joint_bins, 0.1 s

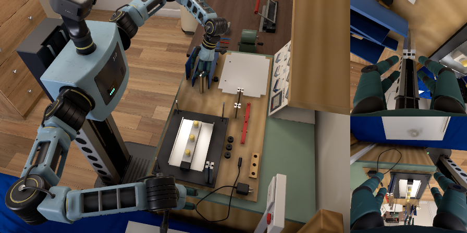R joints 124 76 -119 99 -64 88 15, 441 -347 1007, -3 32 -95, -100 -9 0, 100, tips 18 -58 131, 19 58 131, -19 58 131, -19 -58 131. L joints 116 64 -119 112 -63 87 -20, 375 250 953, -30 -16 -94, 47 -88 0, 38, tips 18 27 131, 19 -27 131, -19 -27 131, -19 27 131. Torso joints 671. Base. Camera 588 -615 1793, -23 56 -79, 96 27 -9

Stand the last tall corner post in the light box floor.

128 128 128 128 128 128 128 227 128 128 128 128 128 128 128 128 128 128 128 128 125 128 127 128 126 124 128 86 128 128 128 128 128 128 128 128 128 128 128 128 128 128 128 128
